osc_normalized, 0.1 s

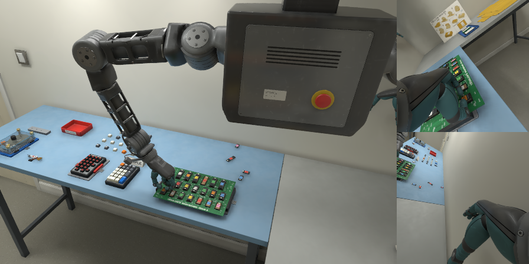R 352 -382 308, 1 -1 -100, 64 77 0, 96, tips 15 -12 123, 21 106 124, 4 106 125, -13 107 122. L 67 392 31, 0 0 -100, 10 100 0, 4, tips 18 -33 107, 18 -60 108, 6 -44 74, -10 -40 66. Base. Camera -721 81 803, 83 19 -52, 23 -97 1

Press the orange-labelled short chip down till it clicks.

[0.000, 0.000, 0.000, 0.000, 0.000, 0.000, -1.00, 0.000, 0.000, 0.000, 0.000, 0.000, 0.000, 0.000, 0.000, 0.000, 0.000, 0.000, 0.000, -0.002, 0.000, -0.005, 0.000, 0.000, 0.000, 0.99, 0.000, 0.000, 0.000, -0.001, 0.009, 0.000, 0.000, 0.000, 0.000, 0.000, 0.000, 0.000, 0.000, 0.000, 0.000]
